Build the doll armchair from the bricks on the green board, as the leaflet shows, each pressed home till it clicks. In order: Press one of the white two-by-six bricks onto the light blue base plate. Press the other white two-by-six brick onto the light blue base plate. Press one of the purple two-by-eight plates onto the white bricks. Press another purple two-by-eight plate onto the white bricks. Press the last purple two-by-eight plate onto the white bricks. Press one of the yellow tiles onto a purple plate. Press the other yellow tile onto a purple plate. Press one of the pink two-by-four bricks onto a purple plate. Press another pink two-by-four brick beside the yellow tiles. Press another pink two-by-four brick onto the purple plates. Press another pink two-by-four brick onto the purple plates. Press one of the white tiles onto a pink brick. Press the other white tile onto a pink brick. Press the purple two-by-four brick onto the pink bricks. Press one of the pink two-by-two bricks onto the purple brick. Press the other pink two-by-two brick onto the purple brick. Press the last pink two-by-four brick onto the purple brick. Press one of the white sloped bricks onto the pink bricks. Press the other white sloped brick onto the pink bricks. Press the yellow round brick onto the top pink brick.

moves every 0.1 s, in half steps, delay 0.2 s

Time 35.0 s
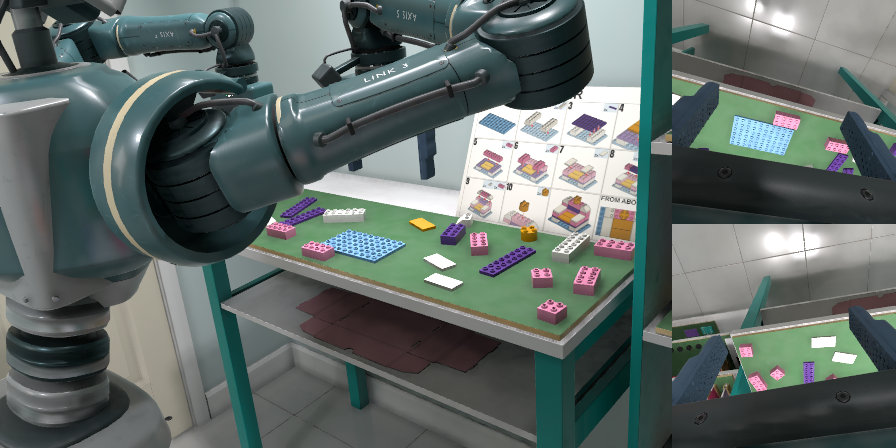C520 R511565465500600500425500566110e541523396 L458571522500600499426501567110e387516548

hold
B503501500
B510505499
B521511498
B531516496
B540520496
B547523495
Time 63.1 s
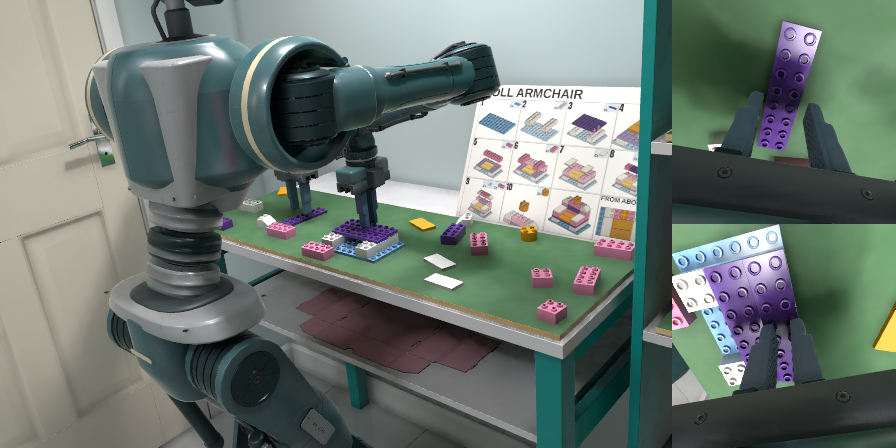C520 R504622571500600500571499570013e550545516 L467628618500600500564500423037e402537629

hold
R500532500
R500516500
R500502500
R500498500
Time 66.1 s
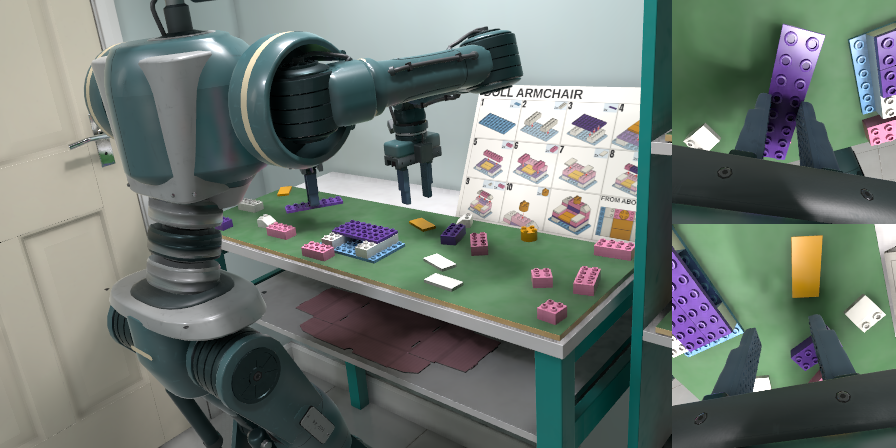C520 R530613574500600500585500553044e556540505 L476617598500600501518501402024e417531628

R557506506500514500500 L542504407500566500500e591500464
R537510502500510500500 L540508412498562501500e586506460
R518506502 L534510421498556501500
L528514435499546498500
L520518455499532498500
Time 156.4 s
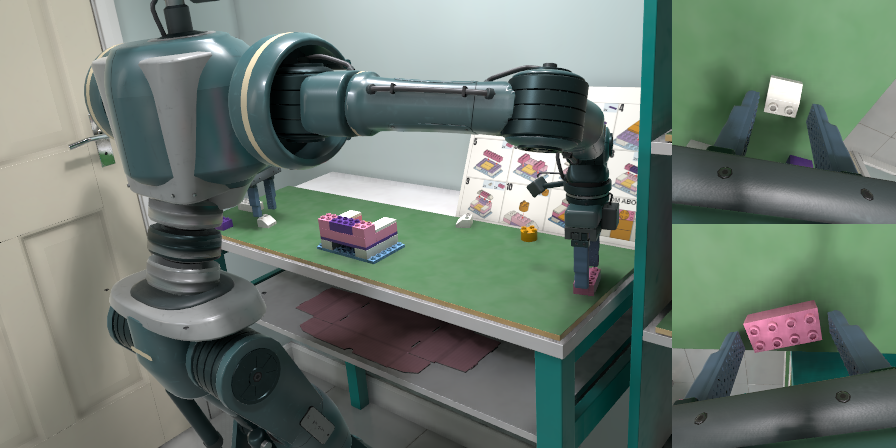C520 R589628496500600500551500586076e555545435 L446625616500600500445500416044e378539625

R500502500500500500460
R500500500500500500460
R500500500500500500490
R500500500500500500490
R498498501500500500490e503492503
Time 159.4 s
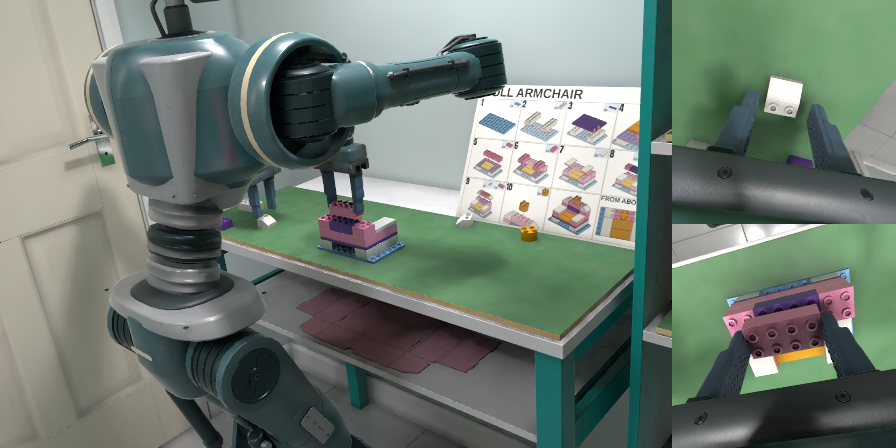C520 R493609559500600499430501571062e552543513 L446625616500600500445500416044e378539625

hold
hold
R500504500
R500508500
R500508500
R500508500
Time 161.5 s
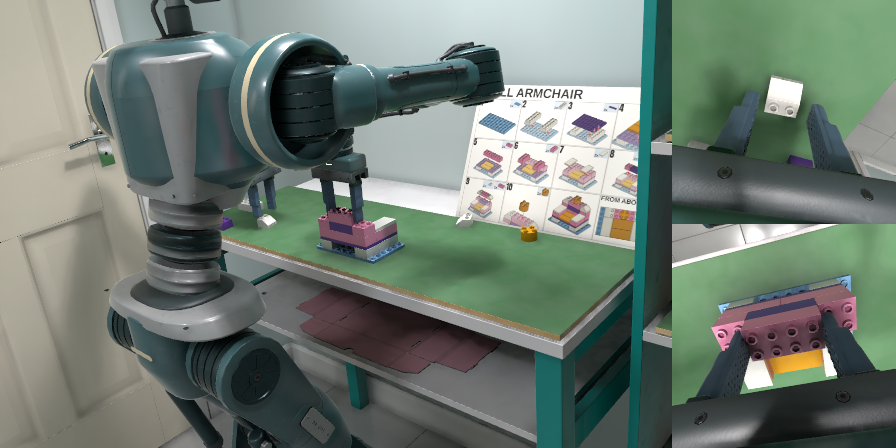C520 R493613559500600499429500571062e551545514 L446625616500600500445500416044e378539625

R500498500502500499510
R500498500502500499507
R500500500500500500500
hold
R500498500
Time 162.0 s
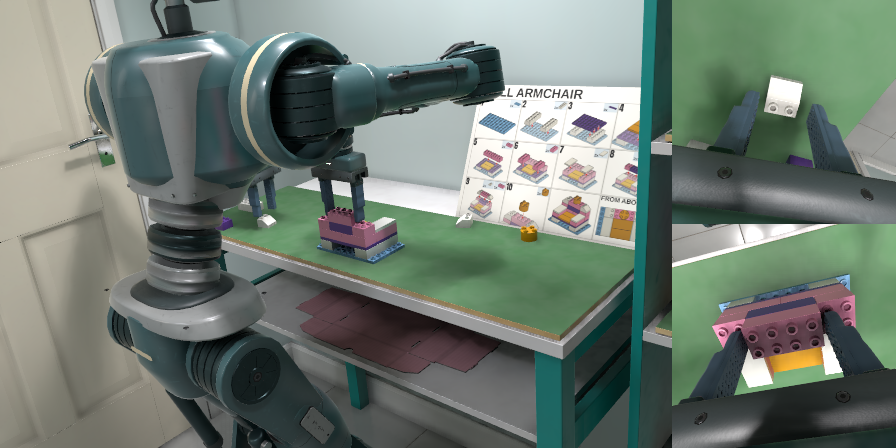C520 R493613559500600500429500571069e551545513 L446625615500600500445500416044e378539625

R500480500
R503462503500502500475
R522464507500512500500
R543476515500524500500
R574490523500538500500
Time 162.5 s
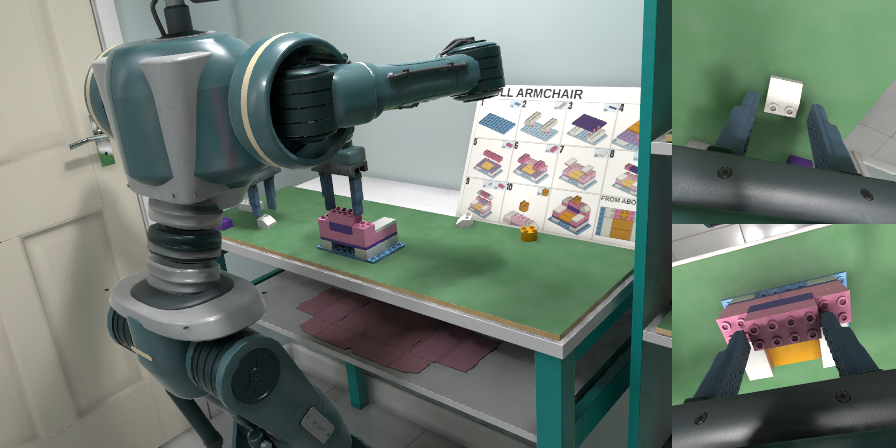C520 R493609559500600500430500571060e552543513 L446625616500600500445500416044e378539625

R593502529500550500500
R607512533500556500500
R610520536499558498500
R612526536499560498500
R612530536500560500500
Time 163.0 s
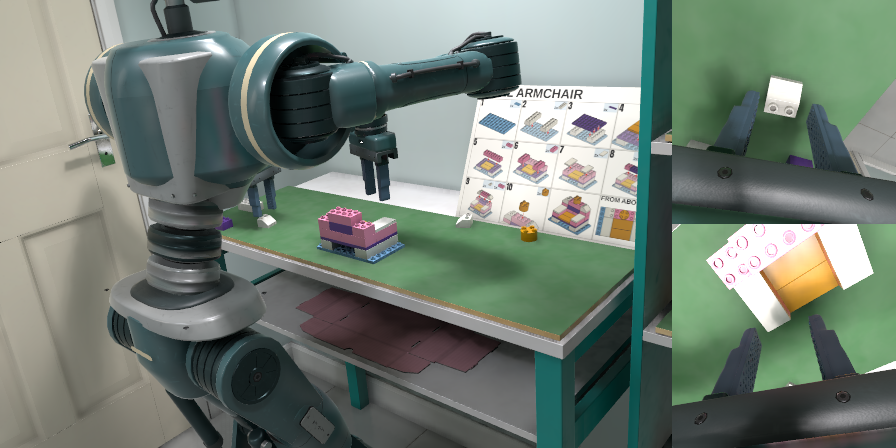C520 R513606566499600500461500592044e556542505 L446625615500600500445500416044e378539625

R609534534502558499500
R605538534501554497500
R590544528501546497500
R570544525501538497500
R546540516501526497500
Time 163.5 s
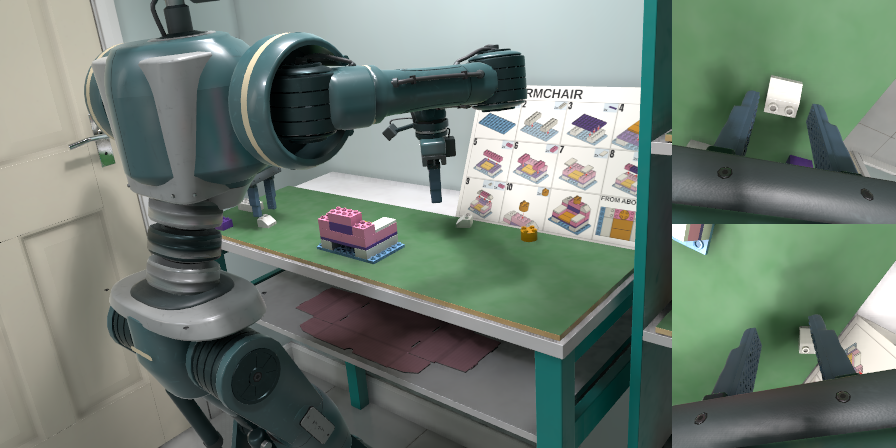C520 R540614575499600500510500599044e557547503 L446625615500600500445500416044e378539625

R525532511501514497500
R510520505
R503506501500500500500
R500502500500500500500
R498500501
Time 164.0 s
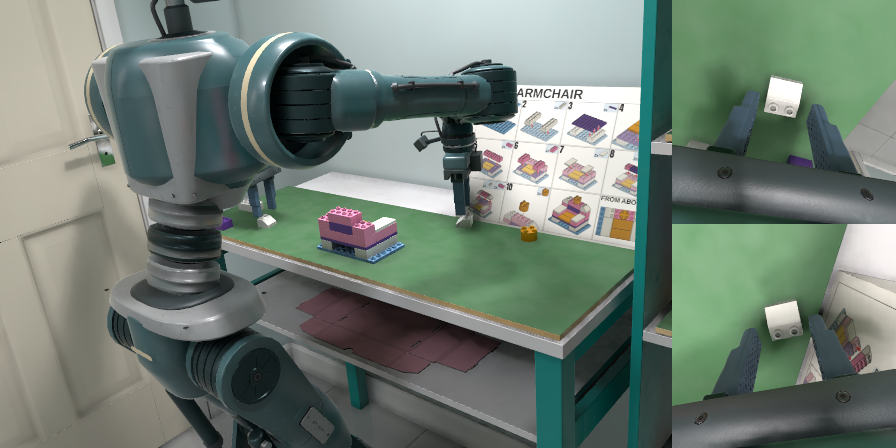C520 R555624579500600500536500593044e555552506 L446625616500600500445500416044e378539625

hold
hold
hold
R500506500
R500512500
R500524500500498500500
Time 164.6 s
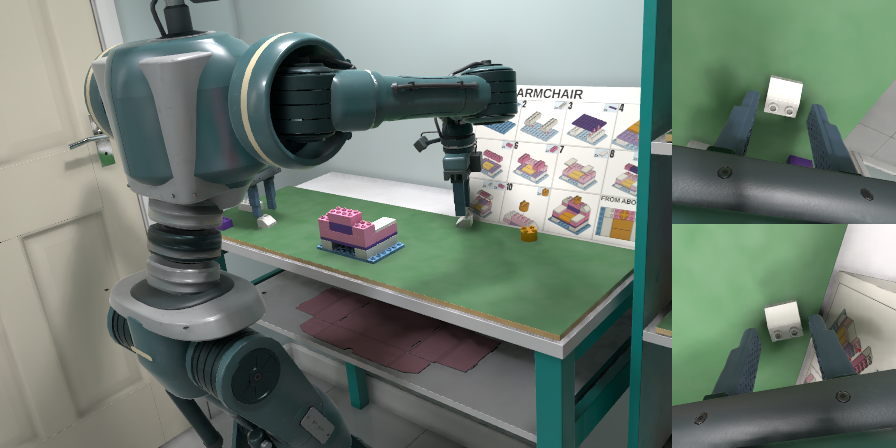C520 R554624579500600500536500593044e555552506 L446625616500600500445500416044e378539625

R500532500
R500526500e496506506
R500514500500500500460
R500504500500500500460
R500502500500500500460
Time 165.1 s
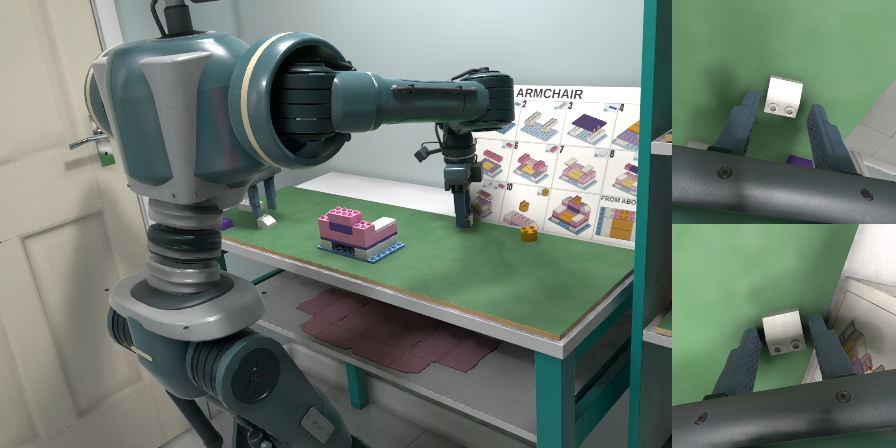C520 R554630579500600500535500594044e554555507 L446625616500600500445500416044e378539625

R502500499500500500466
hold
hold
R497496499
R489480499500502500500
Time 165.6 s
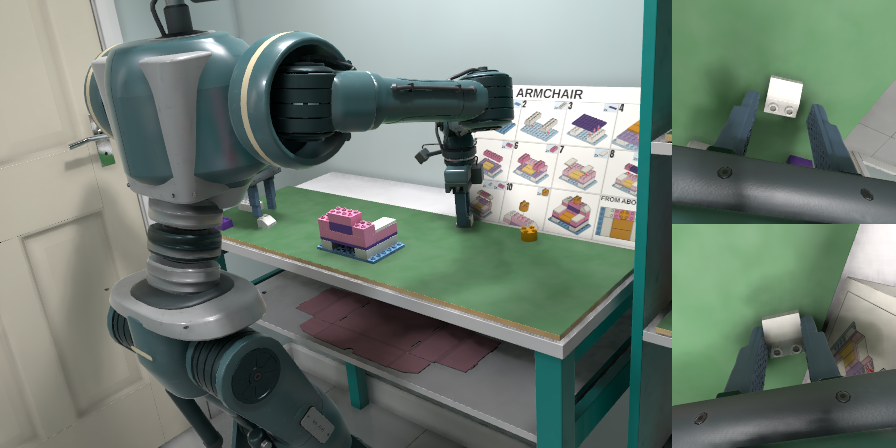C520 R555630579500600500535500594030e554554507 L446625616500600500445500416044e378539625

R478460497500504500500
R451448494500510500500
R425442490500514500500
R406444486500516500500
R397448485501518502500
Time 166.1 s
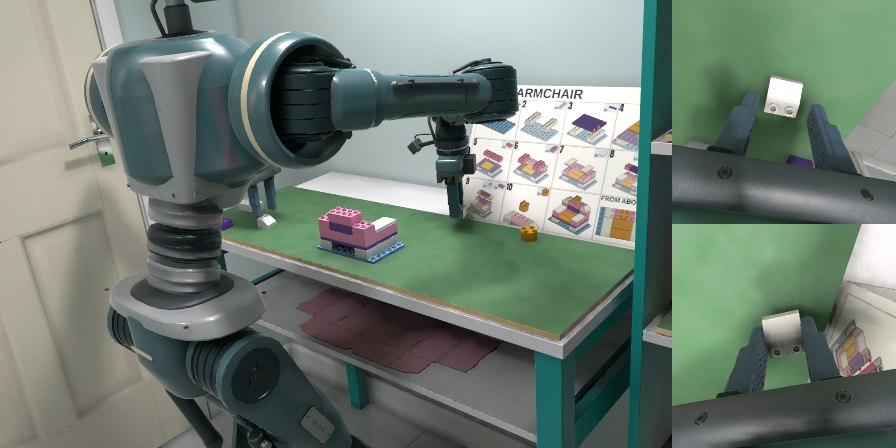C520 R549623579500600500539500592030e555551506 L446625615500600500445500416044e378539625

R391452485499518503500
R389456483498520501500
R386460482500520500500
R384464483501520502500
R386470482499520503500e473482545
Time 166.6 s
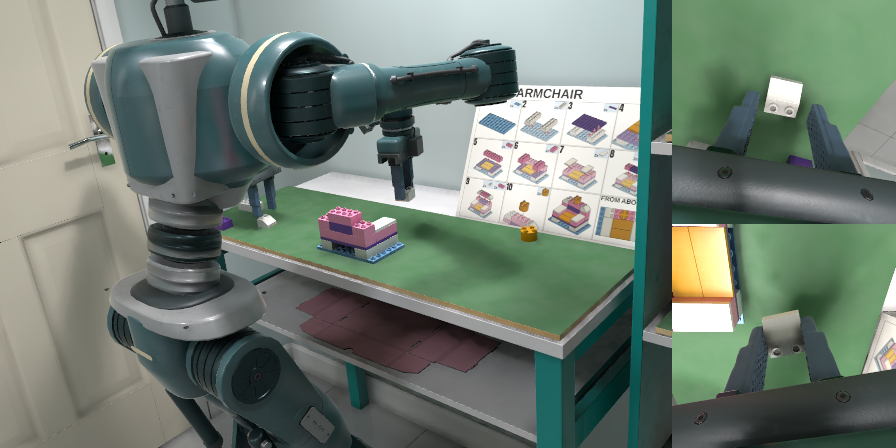C520 R521609574501600500553500585030e555544508 L446625616500600500445500416044e378539625

R390478483499520503500
R402490485500516500500
R420500488500514500500
R449514492500510500500
R471522495
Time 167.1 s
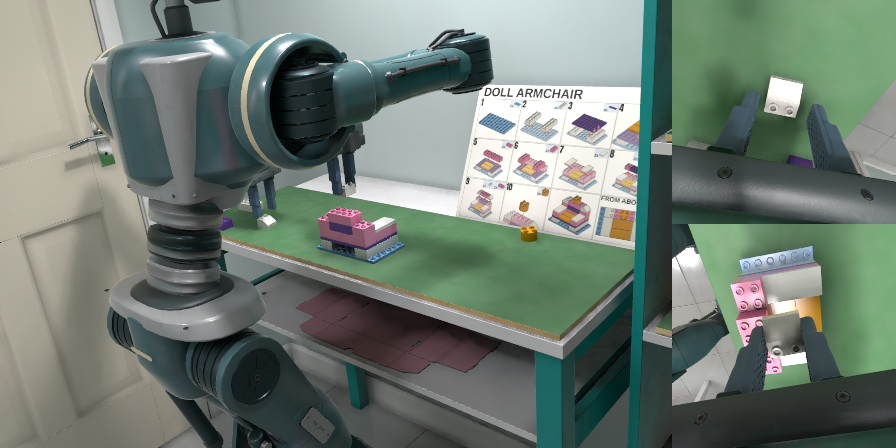C520 R492602569500600500567500574030e547541519 L446625616500600500445500416044e378539625

R487516498501502502500
hold
hold
hold
R500506500
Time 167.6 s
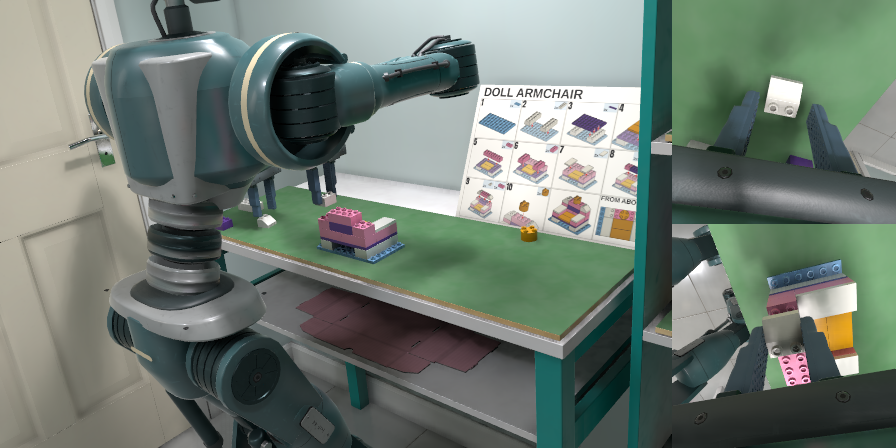C520 R484606568500600500571500570030e544543523 L446625616500600500445500416044e378539625

R500514500500498500500
R500518500
R502518499
R503516497
R503514497
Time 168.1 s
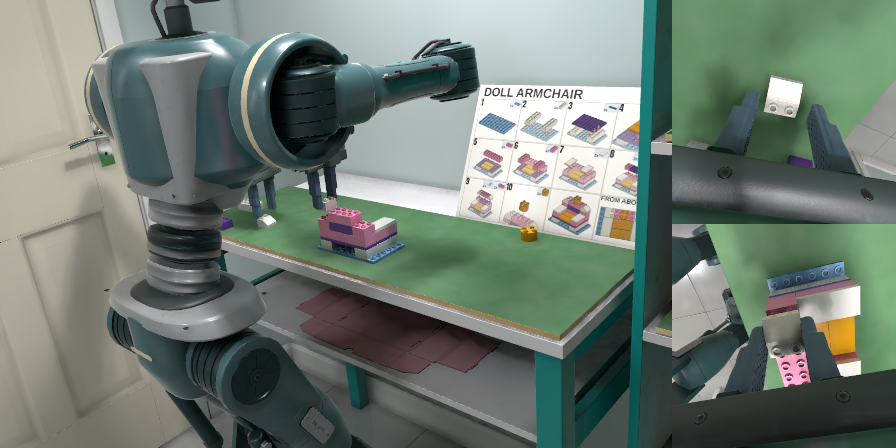C520 R484609568500600500570500571030e544544524 L446625616500600500445500416044e378539625

R501512497
R502510499
R500508500
R500510500
R500512500
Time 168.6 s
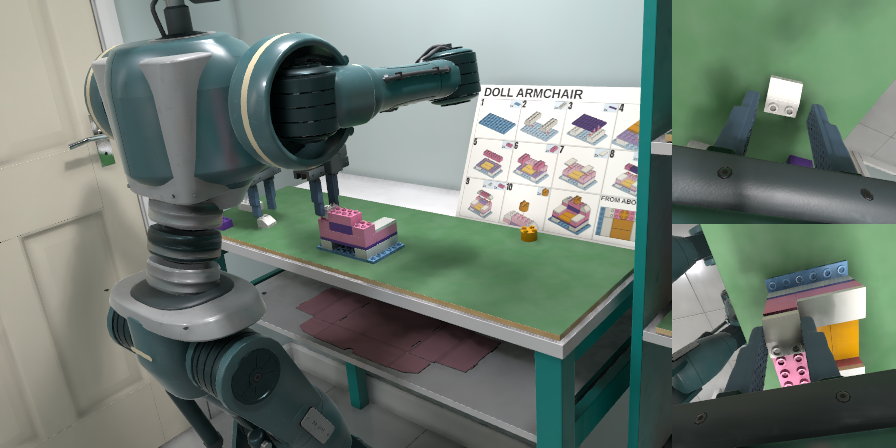C520 R484612567500600500570500571030e544546523 L446625616500600500445500416044e378539625

R500516500
R500520500
R500520500
hold
hold
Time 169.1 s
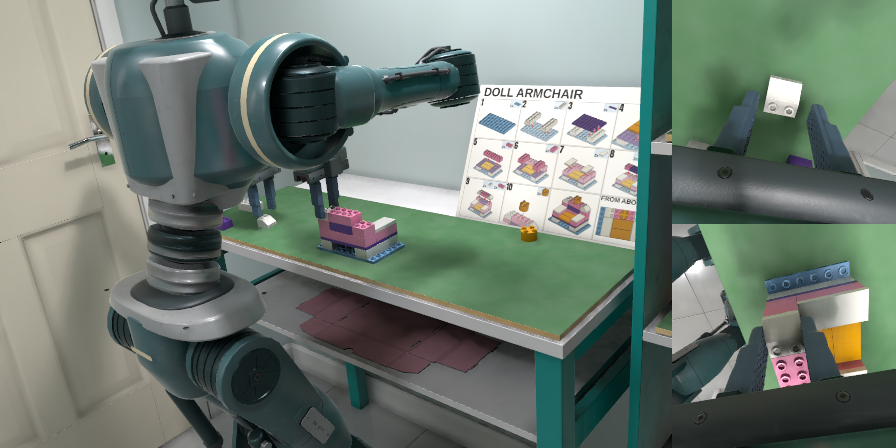C520 R484613567500600500570500571030e544547523 L446625615500600500445500416044e378539625

R502512499
R502504499
R500502500
hold
hold
hold
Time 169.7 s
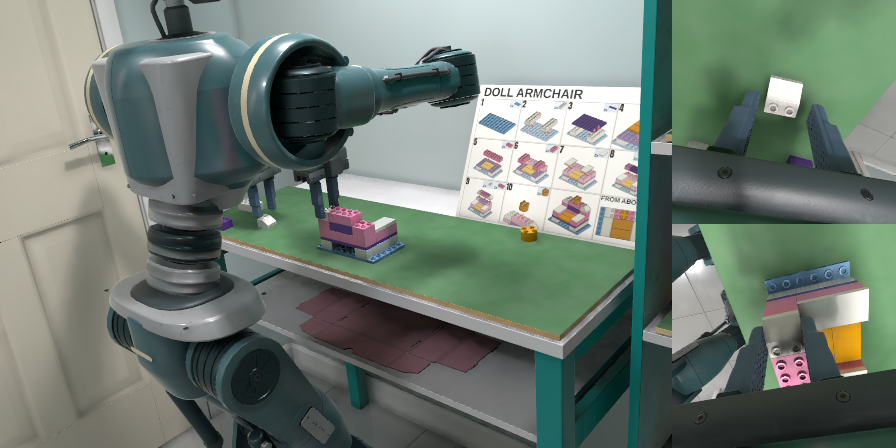C520 R484613567500600500570500571030e544547523 L446626616500600500445500416044e378539625

L501506502
L501514502
L500526500
L500532500
L500526500
R500502500500500500510 L500512500502500499460
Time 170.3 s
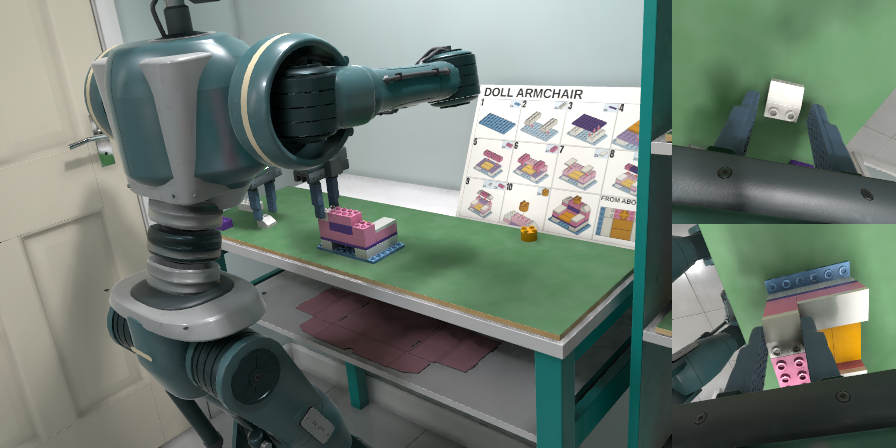C520 R484613567500600500570500571030e544547523 L446628616500600500445500416044e379540625

R500502500500500500507 L500504500502498499460
L500502500500498500460
L500500500500500500466
hold
hold
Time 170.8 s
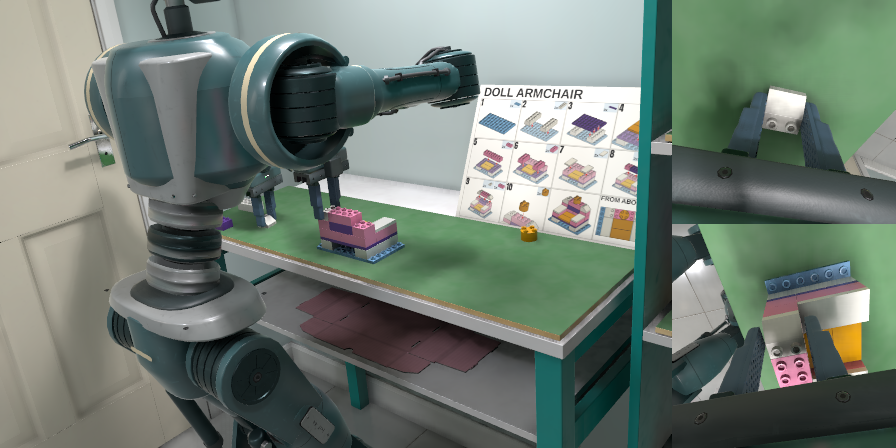C520 R484613567500600500570500571037e544547523 L446632616500600500446500416031e381541626

R500496500
R500480500
R504464501
R515462499500498500500
R532468493500494500507 L502496499
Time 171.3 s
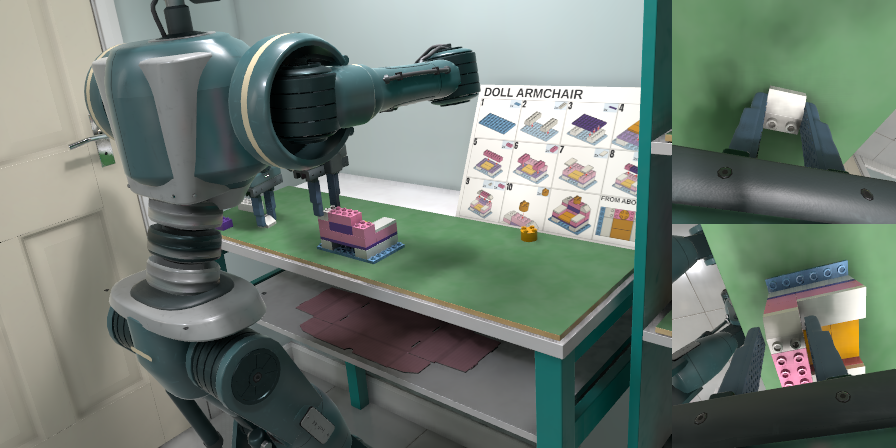C520 R484610567500600500570500571037e544546523 L446632616500600500446500416030e381541626

R560480490500486500500 L506478494
R584490486500480500500 L513458483500502500500
R602498482500478500500 L531444462500504500500
R612504481500476500500 L552438442500506500500
R616510479498474501500 L565442425499508503500
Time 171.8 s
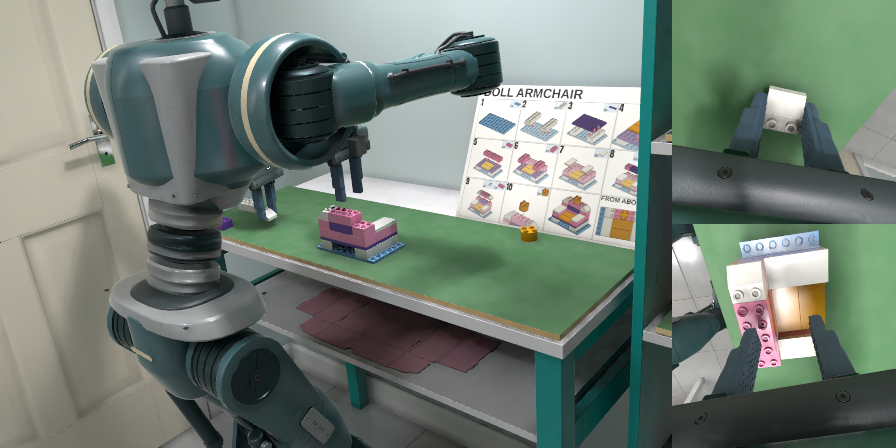C520 R496604566500600500563500577044e551542514 L447627614500600500446500416030e380540626

R617514479497474499500 L571446416499508503500
R616518479499474498500 L574452413500508500500
R614518480500474500500 L575458411499508498500e616474500
R614520480500474500500 L577462410499508498500
R614522480499474498500 L579466409500508500500
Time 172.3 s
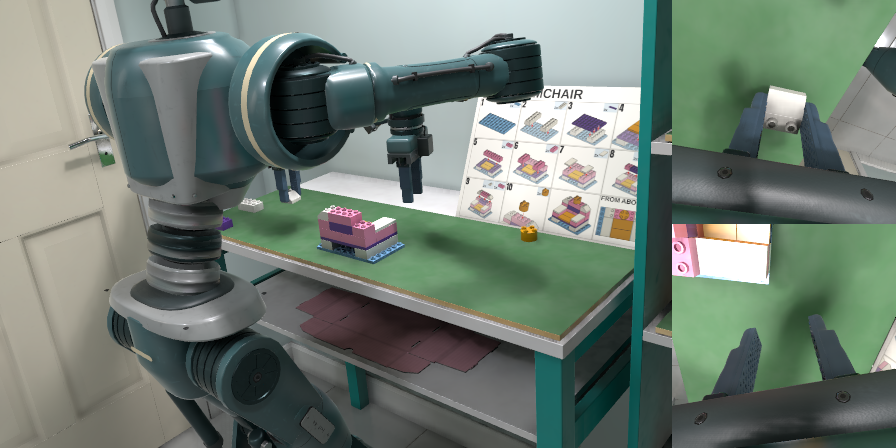C520 R530608560500600500541500591044e561542494 L466611592500600501439500421030e402534629

R614526480499474498500 L578470407500508500500
R612526481500474500500 L578474407499508498500
R609530479500474500500 L578482407497510499500e611490447
R604532481499476498500e501508489 L575490411498510501500
R588534485499480498500e499506498 L566502422500508500500
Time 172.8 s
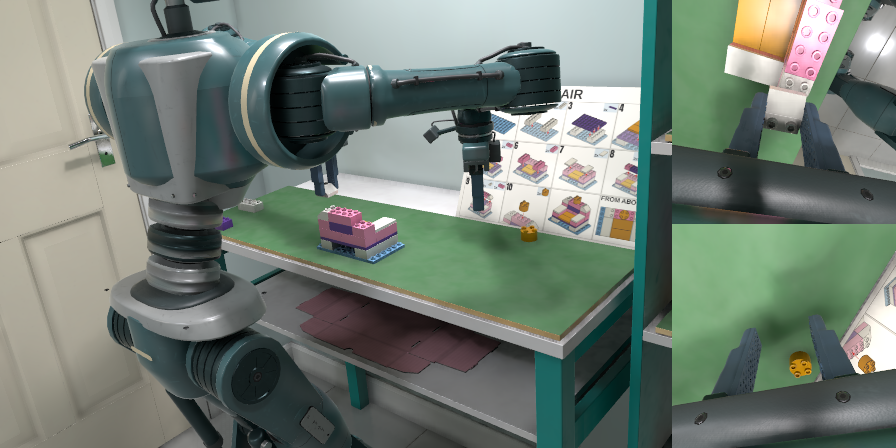C520 R561614555499600500518500598044e563544481 L488602566500600500433500426030e436530622

R568532489501484497500 L554514437499506498500
R544530493501488497500 L535524460
R526526495500494500500 L518528479
R510516499500498500500 L506520492
hold
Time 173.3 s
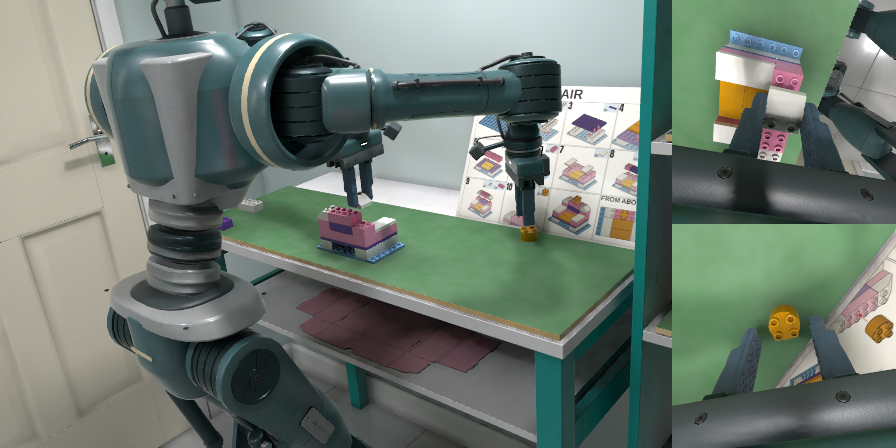C520 R580623551500600500503500600044e563548481 L502605549499600500429500429030e458531608

R500500500
hold
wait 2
L501500502
hold
hold
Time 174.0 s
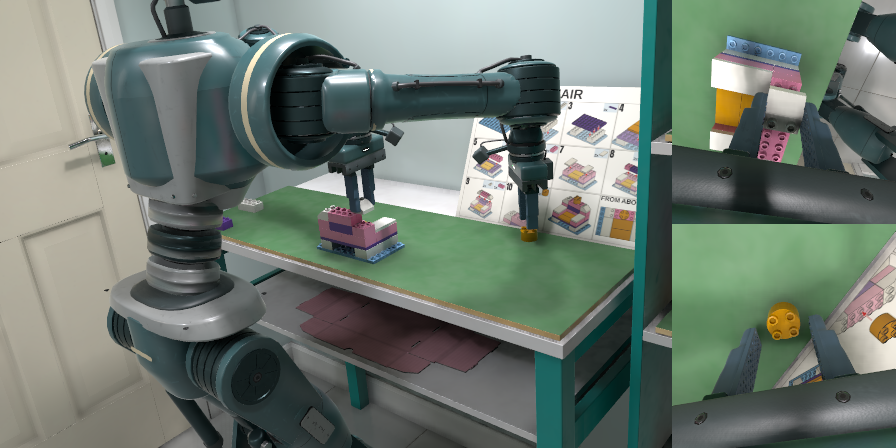C520 R581624551500600500503500600044e563549481 L502607549500600500429500429030e459533607

hold
L498506501
L497514499
L498518501
L498518501
L497516503
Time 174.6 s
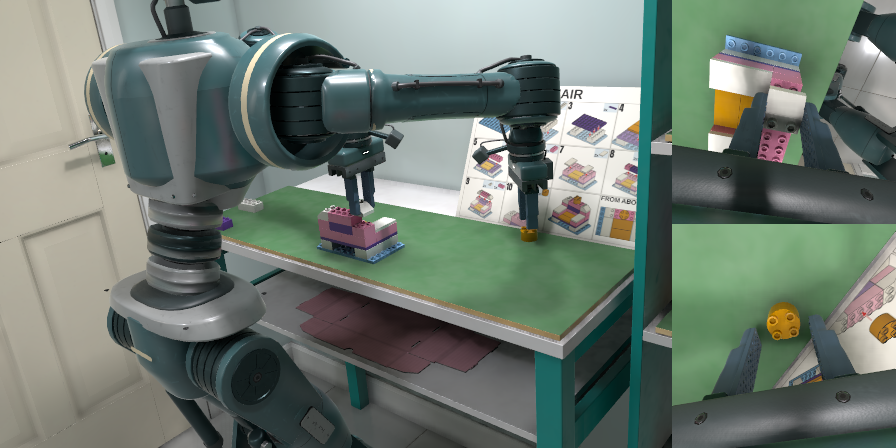C520 R581624551500600500503500600044e563549481 L502609549500600500429500429030e459534607

L497514503
L499512503
L500510500
L500510500
L500510500
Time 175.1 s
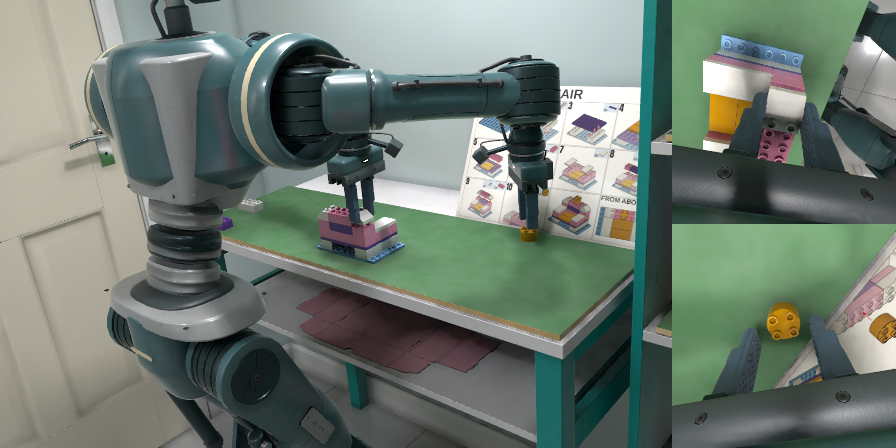C520 R581624551500600500503500600044e563549481 L502613549500600500429500429030e459536608

L500512500
L500516500
L500518500
L500518500
L500520500
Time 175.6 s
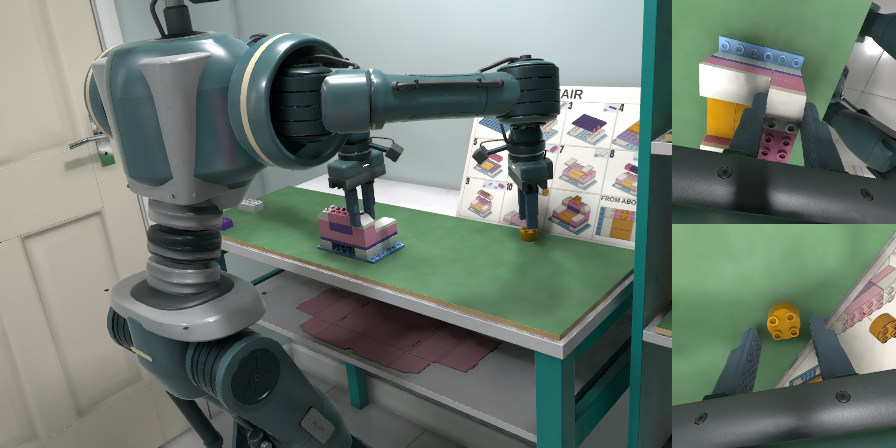C520 R581624551500600500503500600044e563549481 L502614549500600500429500429030e459537607

L500518500
L500510500
L500504500
L500502500
hold
hold
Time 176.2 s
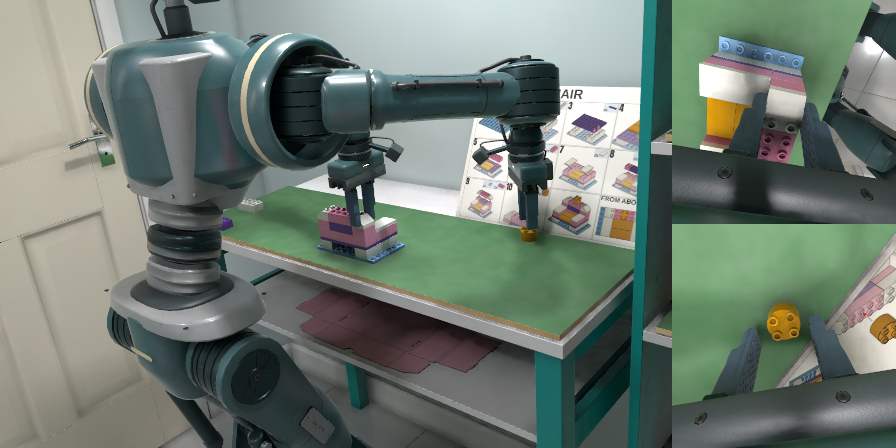C520 R581624551500600500503500600044e563549481 L502614549500600500429500429030e459537608

hold
R500506500
R500512500
R500522500
R500528500
R500524500
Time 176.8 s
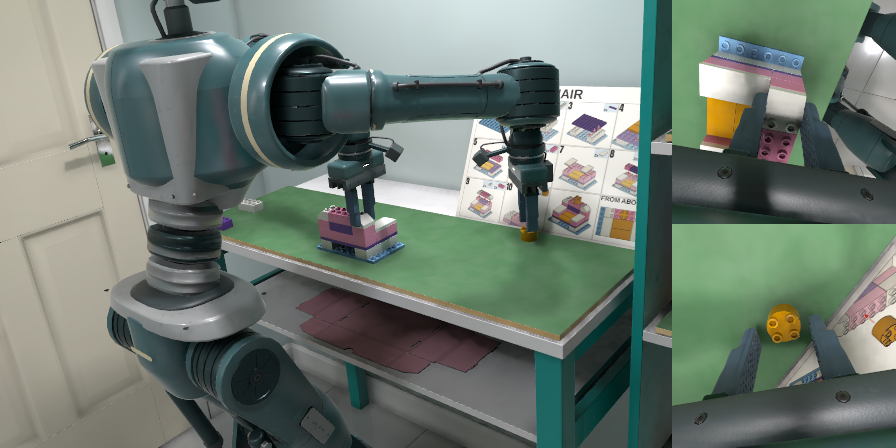C520 R581626551500600500503500600044e563549481 L502614549500600500429500429030e459537608

R500512500500502500460 L500502500500500500510
R500504500500502500460 L500502500500500500507
R500502500500500500460
R500500500500500500466
hold
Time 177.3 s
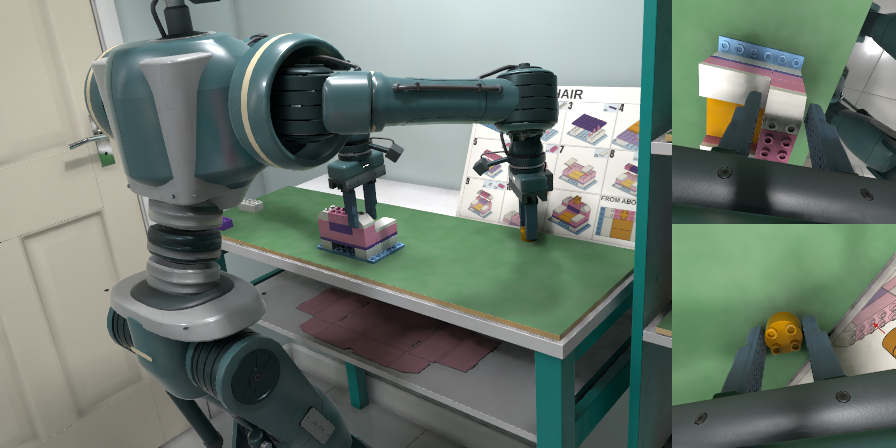C520 R581630551500600500504500600031e562551482 L502615549500600500429500429037e459537608

hold
L500496500
L500478500
L499460503500500500540
L498458520500500500540
R500498500 L497464541500500500538
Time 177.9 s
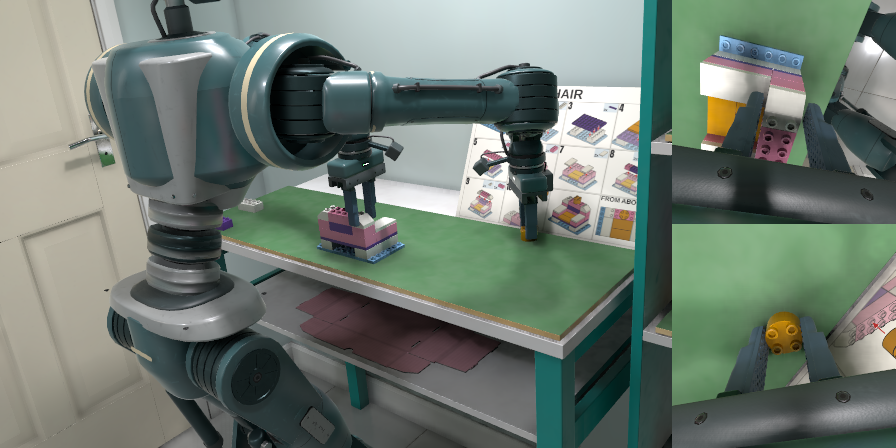C520 R581630551500600500504500600030e562551482 L502613549500600500429500429037e459536608

R490482501500502500500 L493474572
R475464502500506500500 L492482600
R447452506500512500500 L490490618
R419446509500520500500 L490496624
R400448509500524500500 L489502627
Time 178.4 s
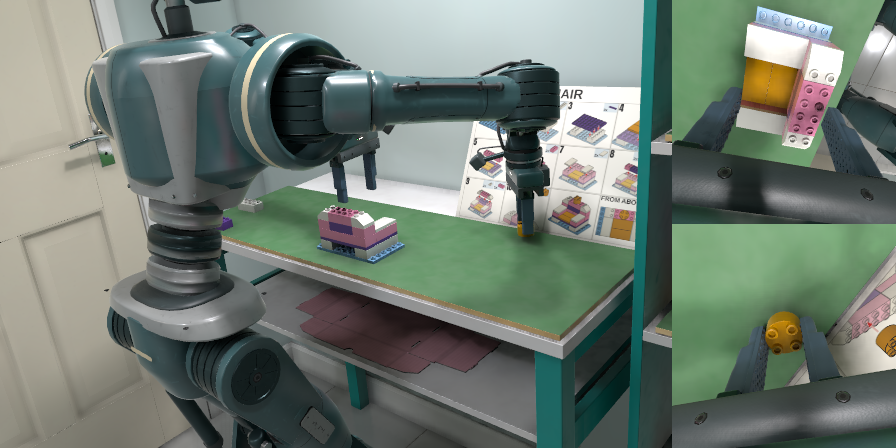C520 R578626551500600500506500600030e563549481 L500604564500600500429500429077e448531616

R389452511501528502500 L489508627e436502528
R384456513499528503500 L490514624
R382460513499528503500 L490518620
R379462512500530500500 L490524605
R381466511500530500500 L493528583
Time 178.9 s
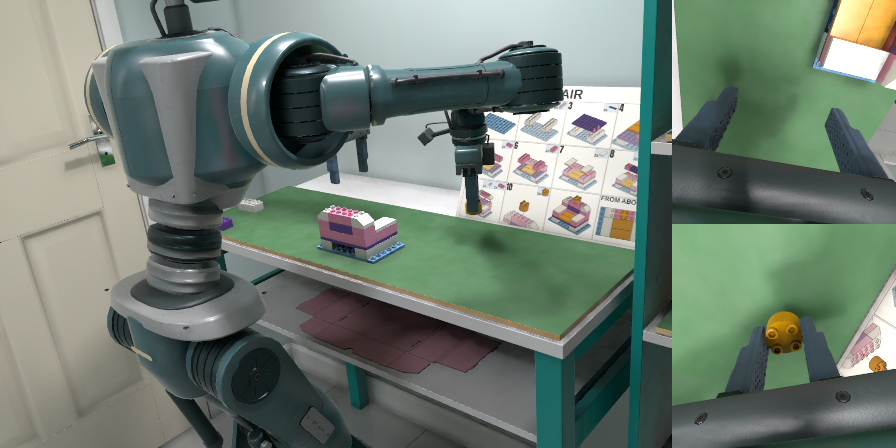C520 R552612554500600500528500596030e563543481 L498605598500600500429500429079e429532625

R379470512501530502500e489484559 L497530554
R379472512501530502500 L498528532
R381476511501528502500 L499516515
R383482511500528500500 L499506504
R396494511500526500500
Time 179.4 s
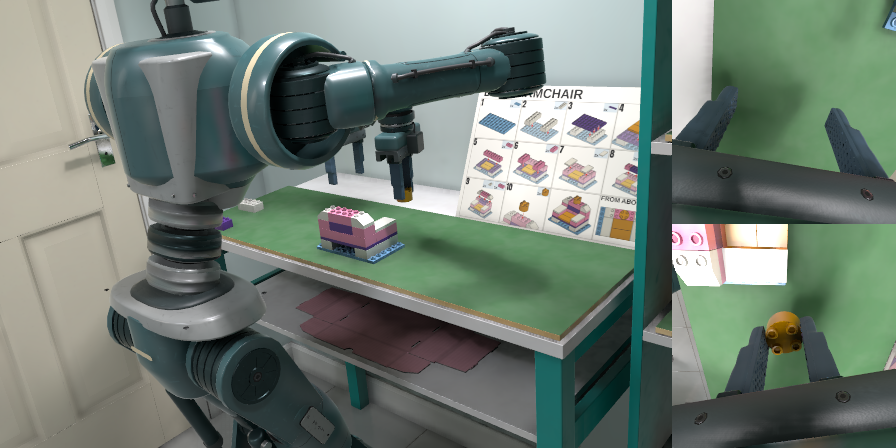C520 R519603557500600500553500585030e560540494 L496612618500600500429500429079e424537627

R414504508501522502500
R442514505501514502500
R467520503500508500500
R485516501
hold
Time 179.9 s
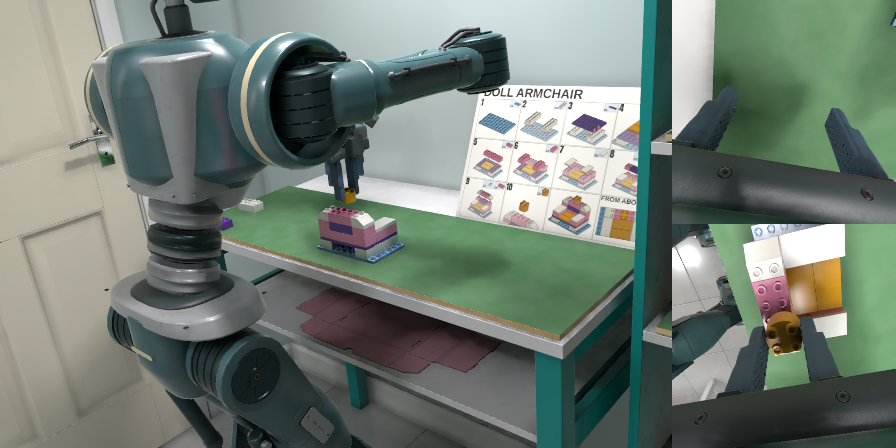C520 R494603559500600500569499572029e553540512 L496613619500600500429500429079e424538627

R500500500501500502500
hold
hold
R501504502
R501508502
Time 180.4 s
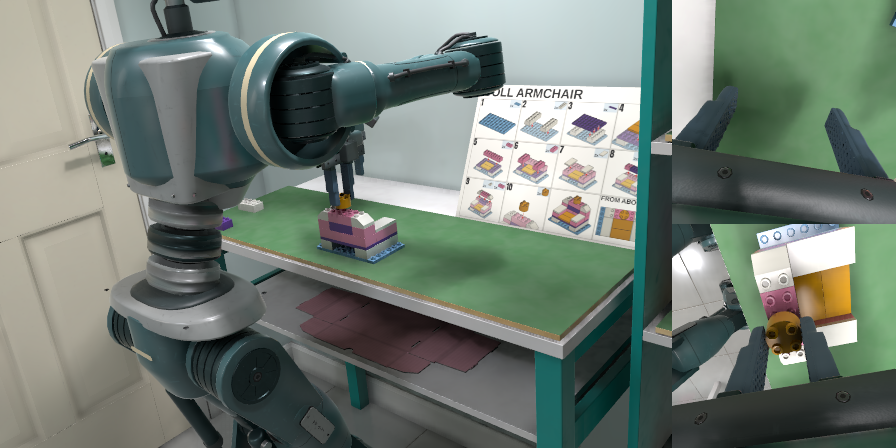C520 R492605559500600500571500571030e552542513 L496613619500600500429500429079e424537627

R500508500
R500508500
R500508500
R500510500
R500512500
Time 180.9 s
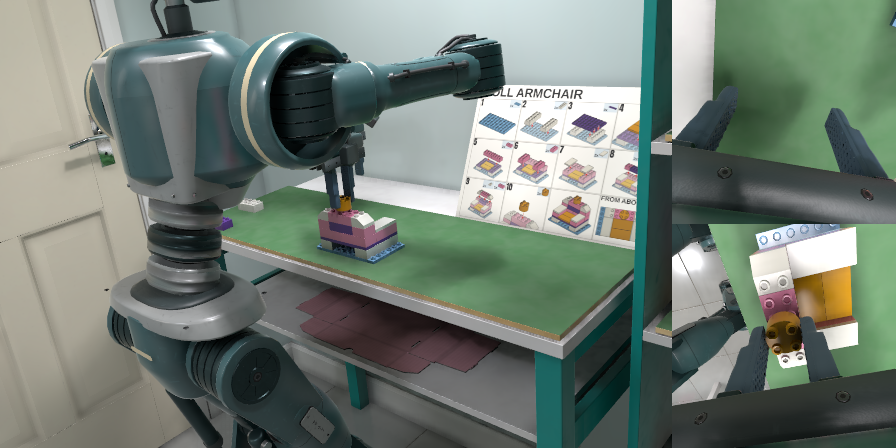C520 R493606559500600500570500571030e552543513 L496613619500600500429500429079e424537627

R500516500
R500520500 L500502500
R500518500
hold
hold
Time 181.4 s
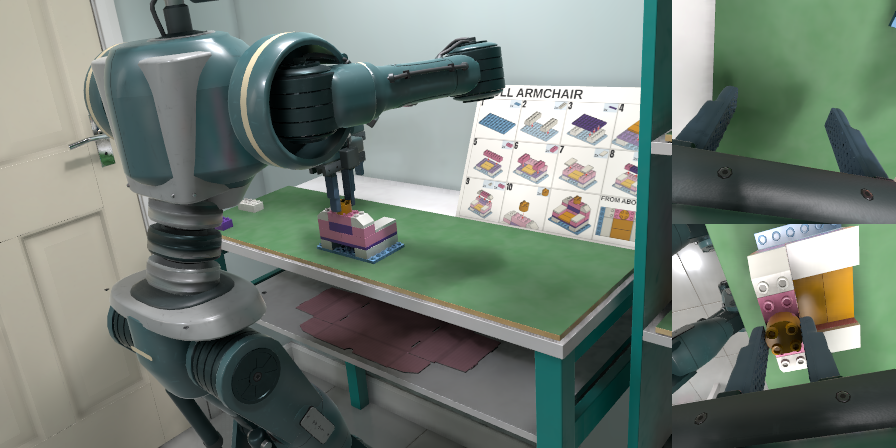C520 R493608559500600501571500571030e552544513 L496613618500600500429500429079e424537627

R500510500
R499502498
hold
R500500500
hold
hold
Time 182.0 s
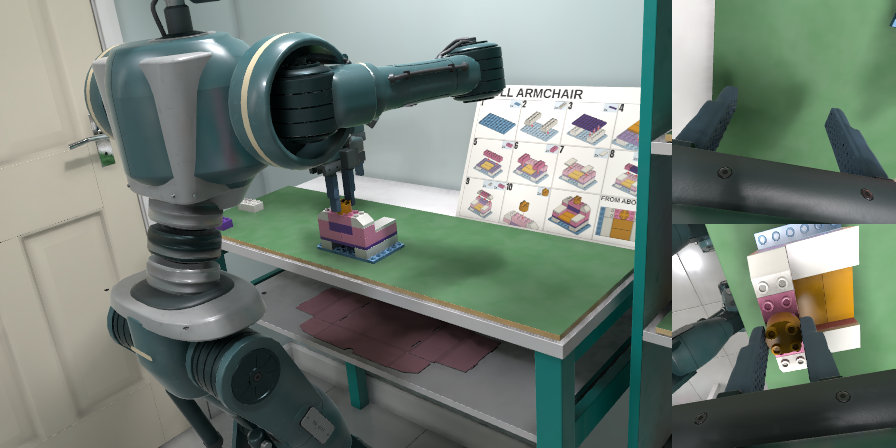C520 R493608559500600501571500571030e552544513 L496613619500600500429500429079e424538627

R499500498500500500510
R499500498500500500508
hold
hold
R501498502
R501482502
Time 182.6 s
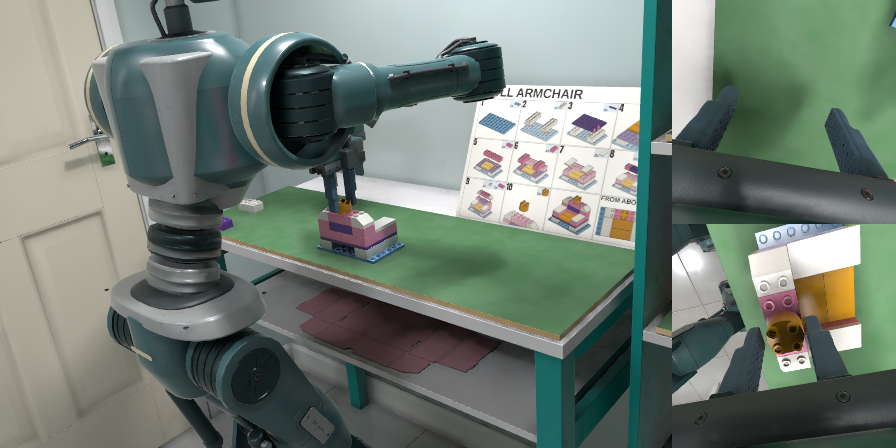C520 R492608559500600501571500571038e552544513 L496613619500600500429500429079e424538627

R503464501500500500540e502472499
R516458497500502500540
R531458491500502500540
R556456485498500501540
R580452481498500501540
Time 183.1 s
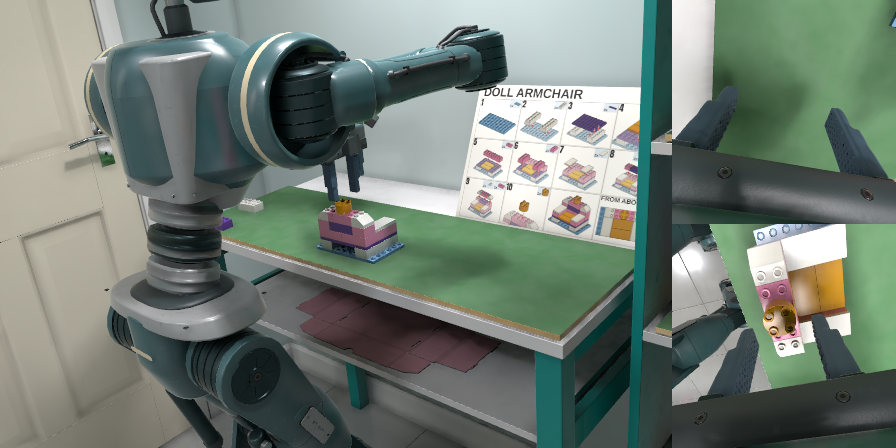C520 R495601559500600501571500570053e553539512 L496613619500600500429500429079e424538627

R594452478500500500533
R598454477
R590460479
R578468481
R561476485
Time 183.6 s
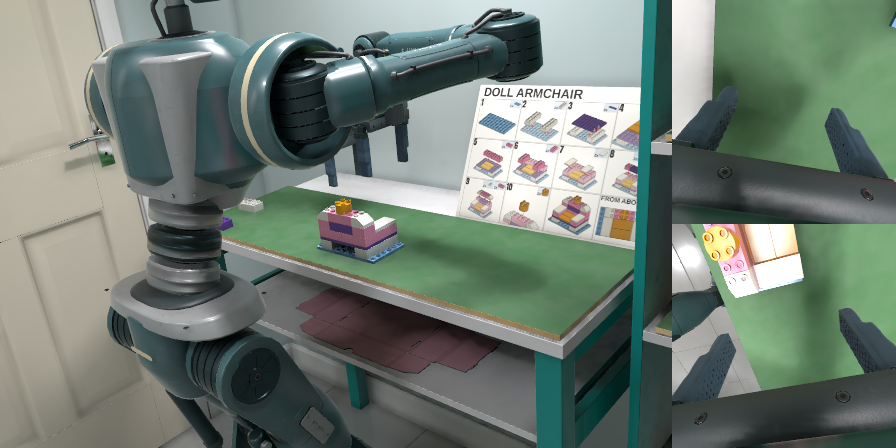C520 R518588553499600501571500571098e560533493 L496613618500600500429500429079e424538627

R545482489
R523492494
hold
hold
R500500500
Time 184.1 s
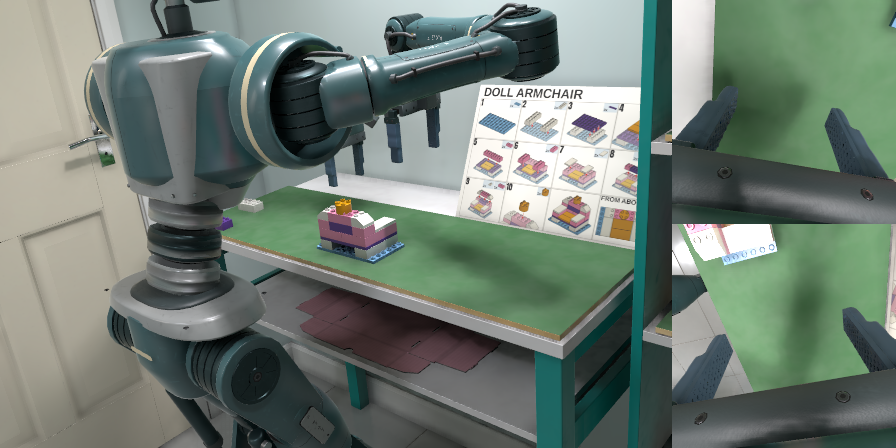C520 R530583550499600501571500571100e563532482 L496613618500600500429500429079e424538627

hold
hold
hold
hold
hold
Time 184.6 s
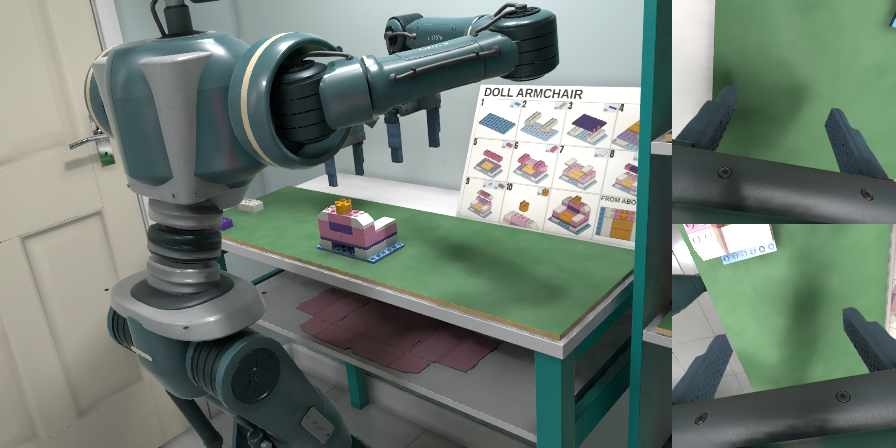C520 R530583550500600500571500571100e563532482 L496613619500600500429500429079e424538627

hold
hold
hold
hold
hold
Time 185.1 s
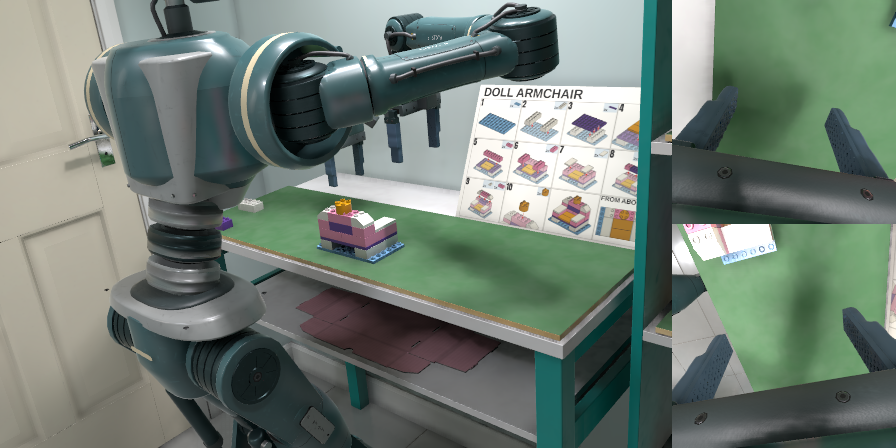C520 R530583550500600500571500571100e563532482 L496613619500600500429500429079e424538627

done
